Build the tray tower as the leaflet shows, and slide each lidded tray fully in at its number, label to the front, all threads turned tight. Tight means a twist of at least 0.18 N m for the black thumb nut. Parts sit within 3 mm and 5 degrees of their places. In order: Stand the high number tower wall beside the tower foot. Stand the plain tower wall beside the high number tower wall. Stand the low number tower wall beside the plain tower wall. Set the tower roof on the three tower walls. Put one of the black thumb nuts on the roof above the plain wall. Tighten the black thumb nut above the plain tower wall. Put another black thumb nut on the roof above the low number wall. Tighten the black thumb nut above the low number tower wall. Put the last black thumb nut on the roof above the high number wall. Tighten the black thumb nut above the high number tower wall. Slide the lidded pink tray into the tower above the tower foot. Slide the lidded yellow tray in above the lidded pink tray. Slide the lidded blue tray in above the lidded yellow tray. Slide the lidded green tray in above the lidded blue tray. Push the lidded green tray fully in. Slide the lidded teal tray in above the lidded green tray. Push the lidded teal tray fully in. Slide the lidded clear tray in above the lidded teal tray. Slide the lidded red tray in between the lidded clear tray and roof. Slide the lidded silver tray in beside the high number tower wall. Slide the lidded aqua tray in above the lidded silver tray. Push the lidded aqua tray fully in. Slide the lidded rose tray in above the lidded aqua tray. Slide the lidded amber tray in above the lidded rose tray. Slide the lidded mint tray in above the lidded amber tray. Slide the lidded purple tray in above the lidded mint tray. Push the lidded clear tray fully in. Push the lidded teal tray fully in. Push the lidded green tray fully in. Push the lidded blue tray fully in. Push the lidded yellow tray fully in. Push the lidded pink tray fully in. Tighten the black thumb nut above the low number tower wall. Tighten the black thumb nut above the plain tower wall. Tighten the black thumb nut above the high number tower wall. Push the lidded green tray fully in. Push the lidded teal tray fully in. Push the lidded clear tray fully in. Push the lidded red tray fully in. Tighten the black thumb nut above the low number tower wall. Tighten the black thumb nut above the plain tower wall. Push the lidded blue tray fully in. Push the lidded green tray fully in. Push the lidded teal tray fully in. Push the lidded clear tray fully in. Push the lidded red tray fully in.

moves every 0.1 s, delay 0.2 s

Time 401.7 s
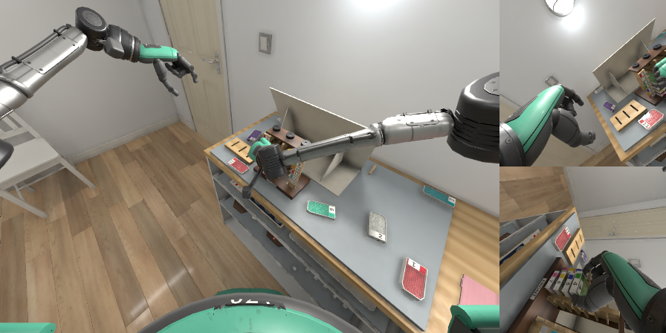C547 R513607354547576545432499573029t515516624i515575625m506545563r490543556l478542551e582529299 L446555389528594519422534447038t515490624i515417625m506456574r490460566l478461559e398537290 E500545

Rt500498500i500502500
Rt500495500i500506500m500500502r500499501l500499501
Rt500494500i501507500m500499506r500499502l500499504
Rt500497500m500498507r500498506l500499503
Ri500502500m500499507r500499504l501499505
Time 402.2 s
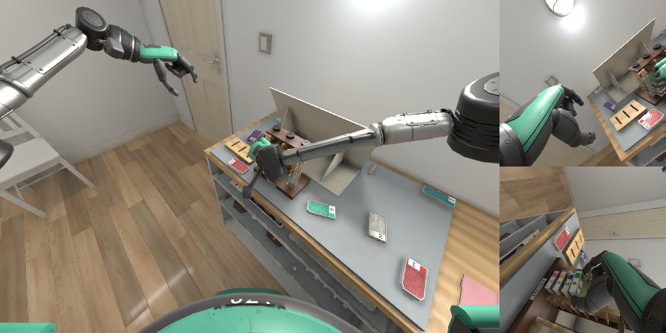C547 R513607354547576545431499573035t515512624i514580626m506545564r490542556l478541552e582529299 L446555389528594519422534447038t515490624i515417625m506456574r490460566l478461559e398537290 E500545

Rm500500506r500499507l501499504
Ri500499500l501499504
Rr500499503
Rm500500501r500500502
R499499499l500500501
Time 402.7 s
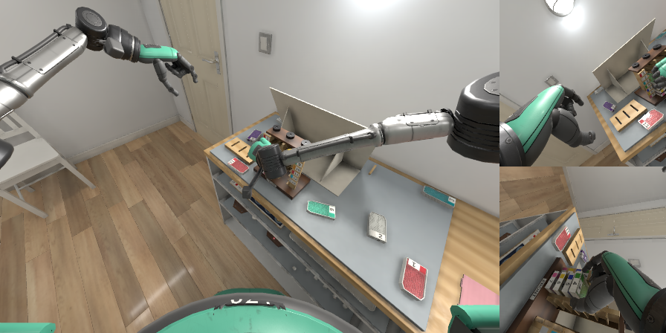C547 R513607354547576545431499573038t515510624i515583626m506543574r490540565l479539559e582529299 L446555389528594519422534447038t515490624i515417625m506456574r490460566l478461559e398537290 E500545

R496499496r500500501
R492500492
R490501487e493499503
R491502484e493499503
R500504483e500501500
R509506485e509501497
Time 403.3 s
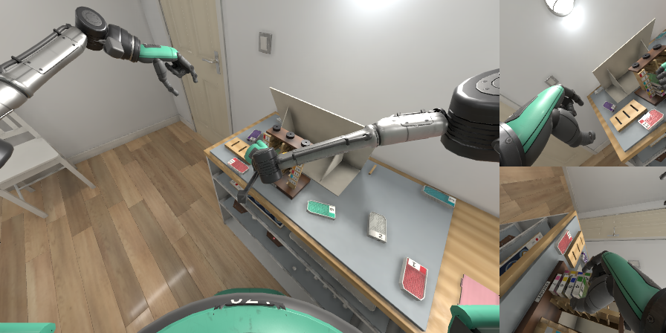C547 R510607350547576545431499573038t515510624i515583626m506543574r490540566l478539560e580529300 L446554389528594519422534447038t515490624i515417625m506456574r490460566l478461559e398536290 E500545

R514504492499499500500
R514502499
R512497506
R511497509
R508498508
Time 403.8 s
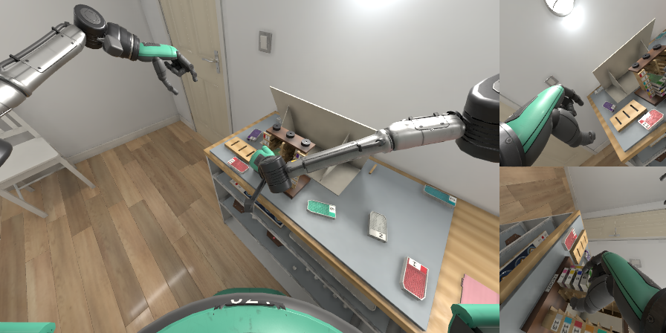C547 R515609345546576545431500572038t515510624i515583626m506543574r490540566l478539560e584529298 L446554389528594519422534447038t515490624i515417625m506456574r490460566l478461559e398536290 E500545

R504499504
R502499501i500501500
R500500499
R498500497
R495500495
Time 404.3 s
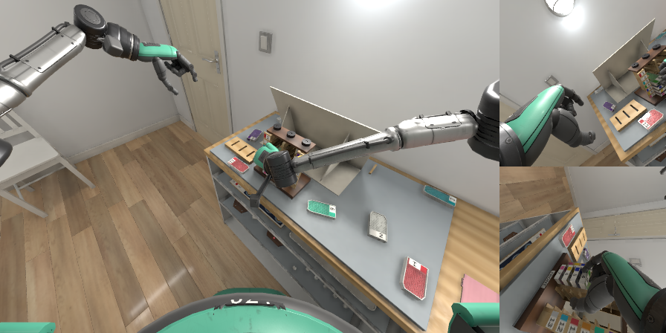C547 R518608348546576545431500572038t515510624i515583626m506543574r490540566l478539560e587528297 L446554389528594519422534447038t515490624i515417625m506456574r490460566l478461559e398536290 E500545

R490497491
R486493487
R485491486
R488492488e488494504
R493496493e491495503
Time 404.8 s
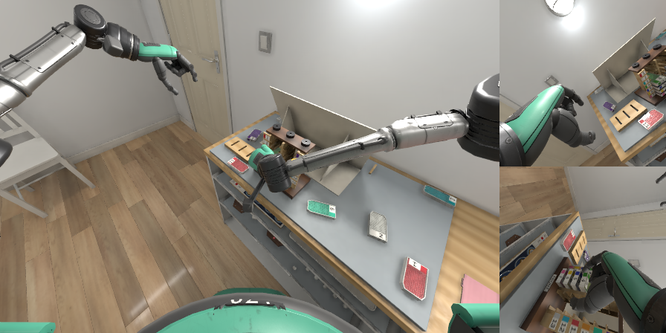C547 R512605343546576545431500572038t515510624i515584626m506543574r490540566l478539560e583528298 L446554389528594519422534447038t515490624i515417625m506456574r490460566l478461559e398536290 E500545

R498498498e496498501
Re499501500
hold
R500500499
R496495496499502501500
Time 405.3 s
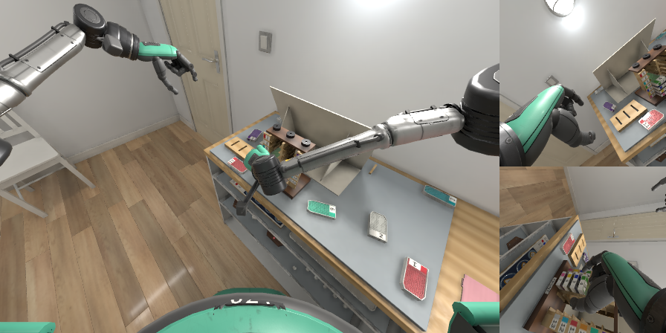C547 R510604341547576545431500572038t515510624i515584626m506543574r490540566l478539560e581527299 L446554389528594519422534447038t515490624i515417625m506456574r490460566l478461559e398536290 E500545

R492488492498505502500
R489479486497509504500
R490471479496513506500i500499500
R502468476494517508500
R518469477494519509500
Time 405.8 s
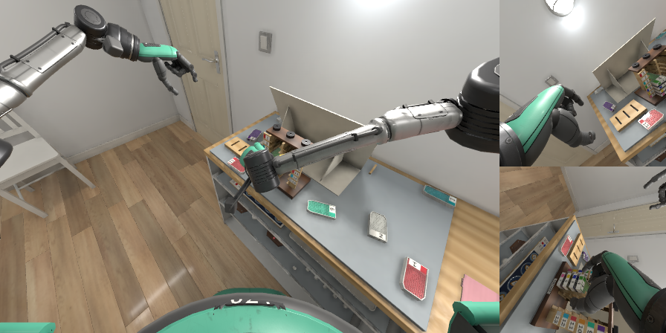C547 R507598336547580537438499579038t515510624i515584626m506543574r490540566l478539560e580526299 L446554389528594519422534447038t515490624i515417625m506456574r490460566l478461559e398536290 E500545

R537476482495519510500e535492482 Le500500500
R551483486495519510500e547496473
R560489490496519510500e555501463
R564493492497519510500e556505454
R564497494497519510500t500501500e554511447
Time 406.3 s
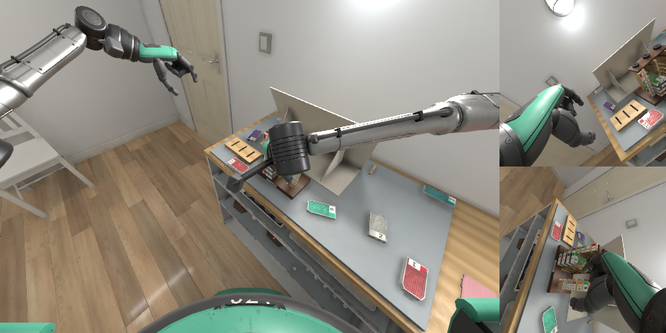C547 R523586325540590514468499595038t515510624i515583626m506543574r490540566l478539560e593523292 L446555389528594519422534447038t515490624i515417625m506456574r490460566l478461559e398537290 E500545

R564497495498519510500e547513441
R565497495499519510500e542515434
R565498494500518511500e533518430
R564499495501518511500
R564499495501519510500
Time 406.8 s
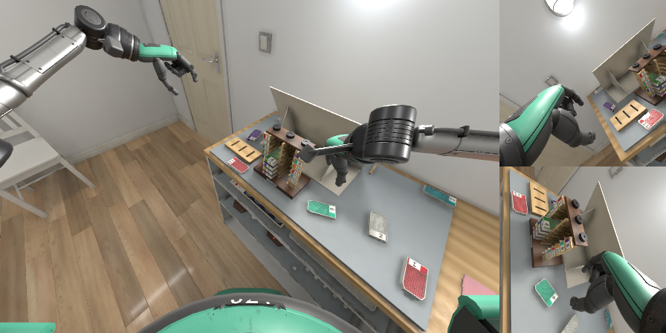C547 R556584322523597500503499600037t515511624i515583626m506543574r490540566l478539560e620528262 L446554389528594519422534447038t515490624i515417625m506456574r490460566l478461559e398536290 E500545

R564500495502519510500
R564500496503518510500
R564501495504518510500e495515451
R564501496504519509500e494515459
R563502496505519509500e493514465
